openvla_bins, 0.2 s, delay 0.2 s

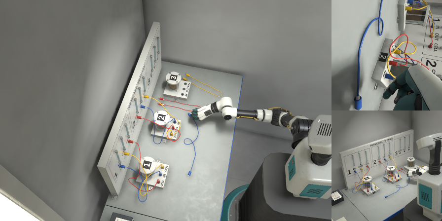R 176 16 1989, -61 -14 78, -65 66 -39, 12, tips 15 27 125, 15 66 125, 6 43 75, -10 40 66, -22 39 60. Base. Camera 1762, -1 -53 -85

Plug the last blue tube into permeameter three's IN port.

128 129 127 129 135 144 33 128 128 128 128 128 128 128 128 128 128 128 128 128 128 128 128 128 128
